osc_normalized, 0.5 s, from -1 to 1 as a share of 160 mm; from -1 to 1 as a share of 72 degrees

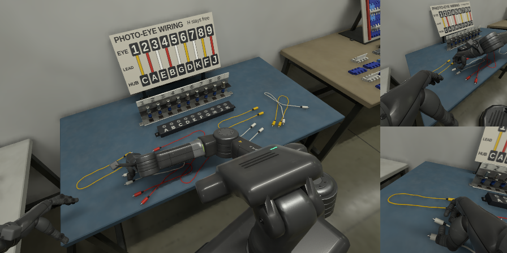R 555 137 38, 14 44 -89, 95 -31 0, 12, tips 17 27 106, 17 66 107, 6 43 75, -10 40 66, -21 39 59. L 431 350 161, -21 -42 -88, -89 45 0, 96, tips 15 12 123, 21 -106 124, 4 -106 125, -13 -107 122, -28 -104 102. Base. Camera 27 141 785, 57 -36 -74, -59 -81 -6

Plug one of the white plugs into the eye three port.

[0.004, 0.000, -0.051, 0.003, -0.001, 0.001, 0.73, 0.000, 0.000, 0.000, 0.000, 0.000, 0.000, 0.000, 0.000, 0.000, 0.000, 0.000, 0.000, 0.000, 0.000, 0.000, -0.002, 0.001, -0.001, 0.000, 0.000, 0.000, -1.00, 0.000, 0.000, 0.000, 0.000, 0.000, 0.000, 0.000, 0.000, 0.000, 0.000, 0.000, 0.000, 0.000, 0.000, 0.000, 0.000, 0.000, 0.000]
